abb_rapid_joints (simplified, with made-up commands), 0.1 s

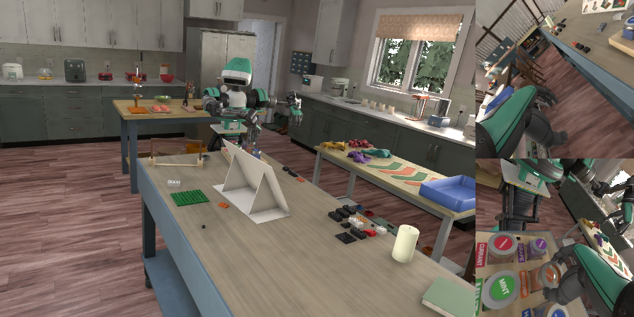R joints 93 16 -80 39 119 -108 -103, 542 -112 131, -1 0 -100, -69 73 0, 51, tips 15 14 124, 24 80 125, 6 80 125, -10 43 56, -22 42 51. L joints 70 77 -47 126 72 -84 45, 440 277 192, -1 0 -100, -100 0 1, 61, tips 15 -9 124, 24 -84 125, 6 -85 125, -10 -40 66, -22 -39 59. Torso joints 326. Base. Camera 2387 -1125 770, -84 42 -34, 42 90 8
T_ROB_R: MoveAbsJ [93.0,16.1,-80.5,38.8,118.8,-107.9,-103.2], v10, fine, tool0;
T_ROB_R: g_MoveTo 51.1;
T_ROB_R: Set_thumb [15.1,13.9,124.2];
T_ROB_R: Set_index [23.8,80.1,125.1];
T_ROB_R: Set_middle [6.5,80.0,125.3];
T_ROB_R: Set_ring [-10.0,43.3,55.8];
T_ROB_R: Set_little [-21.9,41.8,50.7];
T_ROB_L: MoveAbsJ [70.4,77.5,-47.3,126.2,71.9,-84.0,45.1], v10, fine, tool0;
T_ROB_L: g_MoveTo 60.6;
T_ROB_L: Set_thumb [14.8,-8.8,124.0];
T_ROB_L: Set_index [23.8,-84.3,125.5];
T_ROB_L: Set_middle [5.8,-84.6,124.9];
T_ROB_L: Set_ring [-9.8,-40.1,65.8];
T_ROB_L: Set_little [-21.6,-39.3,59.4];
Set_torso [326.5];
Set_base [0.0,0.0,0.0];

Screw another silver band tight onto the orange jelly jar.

T_ROB_R: MoveAbsJ [92.5,14.9,-80.5,37.9,118.3,-108.0,-104.2], v80, fine, tool0;
T_ROB_R: g_MoveTo 35.9;
T_ROB_R: Set_thumb [16.2,39.3,119.2];
T_ROB_R: Set_index [22.0,67.7,123.7];
T_ROB_R: Set_middle [6.3,66.9,122.3];
T_ROB_R: Set_ring [-10.4,42.8,55.8];
T_ROB_R: Set_little [-21.4,41.5,50.9];
T_ROB_L: MoveAbsJ [70.4,77.4,-47.3,126.2,72.0,-84.0,45.1], v10, fine, tool0;
T_ROB_L: g_MoveTo 60.8;
T_ROB_L: Set_thumb [14.8,-8.4,123.9];
T_ROB_L: Set_index [23.8,-83.9,125.5];
T_ROB_L: Set_middle [5.8,-84.7,124.8];
T_ROB_L: Set_ring [-9.8,-40.2,65.3];
T_ROB_L: Set_little [-21.5,-39.8,59.1];
Set_base [-0.1,-0.1,0.0];
